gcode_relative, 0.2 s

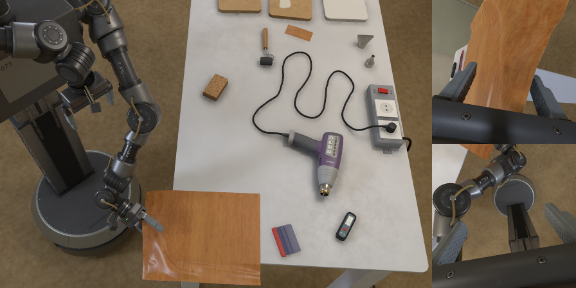R 385 36 482, 0 0 -100, 0 -100 0, 110. L 613 32 3, 90 27 -35, -28 -28 -92, 75. Camera 1094 -223 1543, -34 37 -87, 68 74 5

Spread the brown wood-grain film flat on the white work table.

T2 G91 G1 X-0.3 Y-0.7 Z0.1 A0.0 B0.0 C0.5 S35.1
